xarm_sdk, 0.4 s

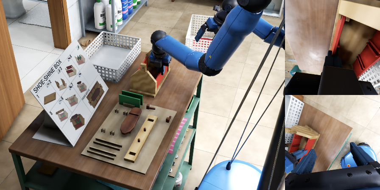R 398 -186 201, 42 4 -91, -56 -78 -29, 94. L 528 17 74, 6 -25 -97, 97 23 0, 5. Base. Camera -273 1386 1152, 44 -66 -61, -83 -56 1
right.set_servo_cartesian([397.8, -185.7, 201.0, -162.0, -17.5, -41.4])
right.set_gripper_position(850)
left.set_servo_cartesian([527.5, 16.5, 73.9, -179.9, 15.1, 103.5])
left.set_gripper_position(45)
base.move(0.0, 0.0, 0.0)

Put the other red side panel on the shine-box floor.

right.set_servo_cartesian([397.7, -185.7, 201.0, -162.0, -17.5, -41.4])
left.set_servo_cartesian([527.6, 16.1, 67.6, -180.2, 15.1, 103.4])
left.set_gripper_position(199)
base.move(0.1, 0.0, 0.0)
